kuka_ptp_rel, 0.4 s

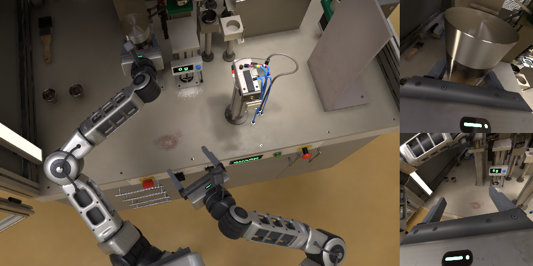R joints 95 0 -59 109 -123 65 46, 329 218 1324, 35 87 -34, 93 -37 1, 100. L joints -29 120 43 87 -128 69 70, 552 544 1342, 66 67 -35, 71 -70 0, 75. Torso joints 469. Camera 153 63 2218, 28 18 -94, 55 -83 0

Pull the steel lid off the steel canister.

L: PTP_REL {A1 -5.84, A2 3.15, A3 -0.30, A4 -10.88, A5 2.02, A6 -8.05, A7 -2.25}
L: GRIP(65.0)
